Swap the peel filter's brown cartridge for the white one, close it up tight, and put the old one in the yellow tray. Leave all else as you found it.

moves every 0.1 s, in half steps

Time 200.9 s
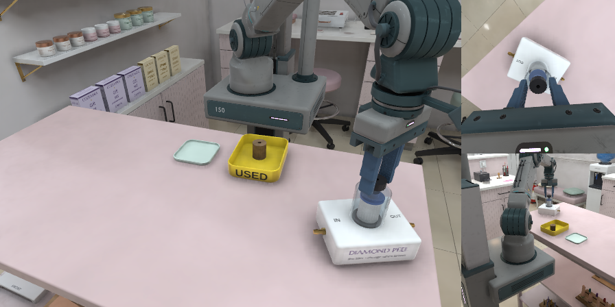C533 R554580349500600500419500441039e538507434

R499502501501418499500
R497502500500392500500
R500500500500386500500
R500500500500384500500
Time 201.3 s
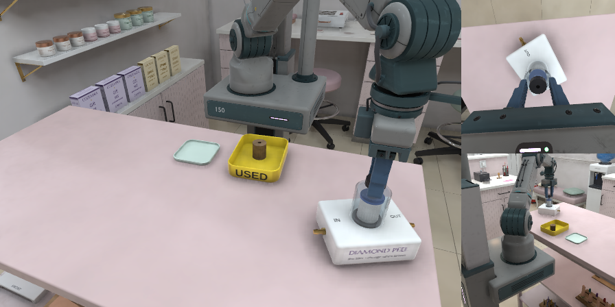C533 R554580349500600500473500404039e535506433

R500500500500384500500
R499498501500384500500
R500498500500384500500
R500500500500384500500
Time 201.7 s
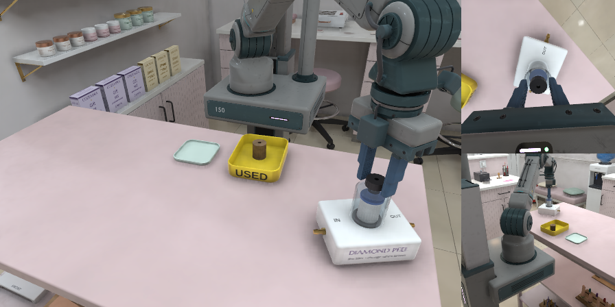C533 R554580349500600500553500415039e530506432

R500500500501384499500
R500500500501384499500
R500500500500384500500
R499500501500384500500
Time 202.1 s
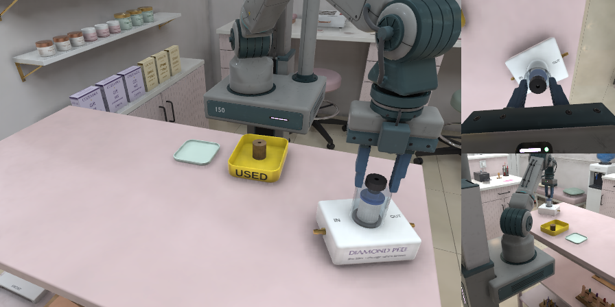C533 R554581349500600500598500481039e526507430

R500498503500384500500
R499500499500384500500
R500500500500384500500
R500500500500384500500
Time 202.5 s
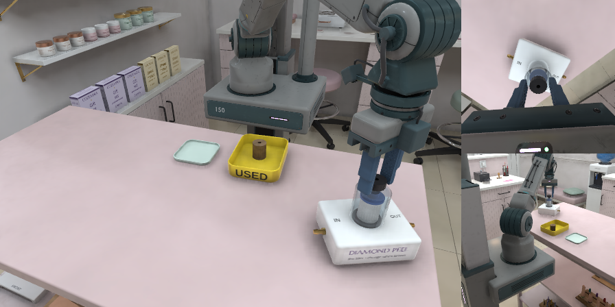C533 R554581349500600500580500559039e522508429

R500498500499384499500
R500500500499384499500
R500500500500384500500
R501500501500384500500
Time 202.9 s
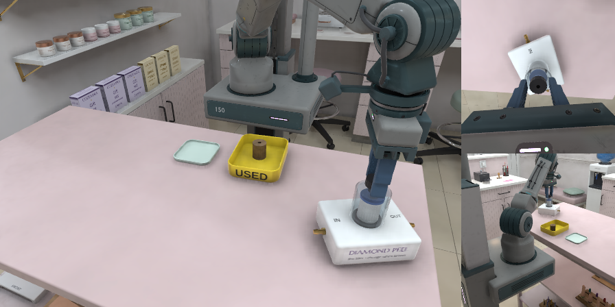C533 R554581349500600500511500599039e518509428

R500498500500384500500e475514490
R500500500500384500500
R499500499499384499500
R500500500499384499500
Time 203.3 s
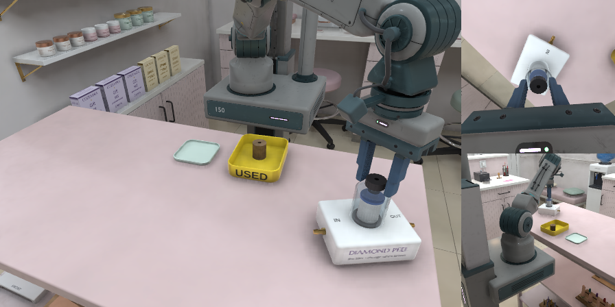C533 R554581349500600500434500575039e513512426

R499498501499384499500
R501500501500384500500
R500500500499388501500
R500500500500422500500
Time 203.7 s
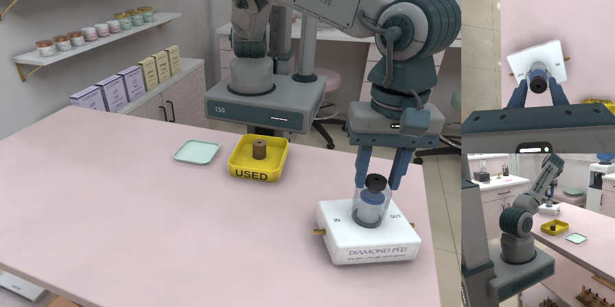C533 R554580349500600500400500504039e510514425

R500500500499464499500
R500500500
hold
hold
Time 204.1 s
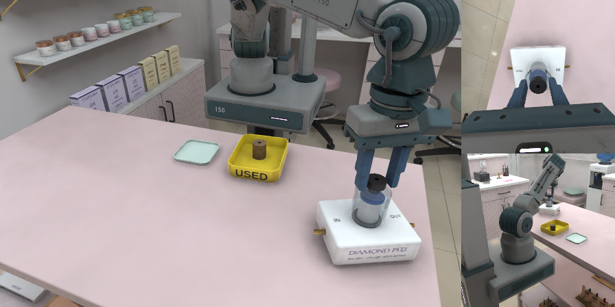C533 R554580349500600500401500488039e509514425

hold
R500500500501500501461
R500500500501508501500
R500500500500546500500
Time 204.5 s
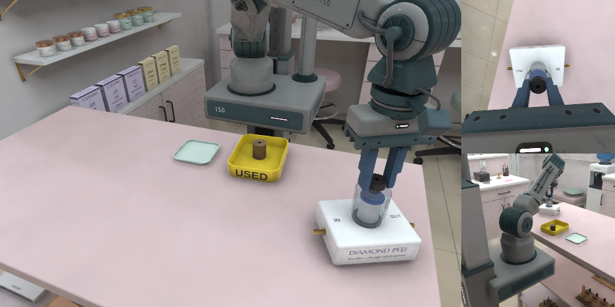C533 R554580349500600500400500493028e510515424

R500500500500588500500
R500500500500612500500
R500500500500616500500
R500500500500616500500
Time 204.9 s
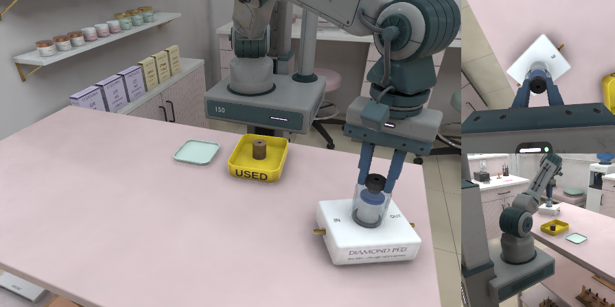C533 R554580349500600500424500564028e512512426

R500500500500616500500e514492504
R500500500501616501500
R500500500503616500500
R500500500500616500500
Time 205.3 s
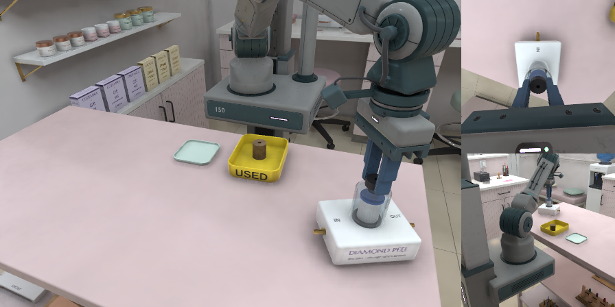C533 R554580349500600500495500600028e516510427

R500502500501616501500
R500502500501616501500
R500502500500616500500
R500502500500616500500
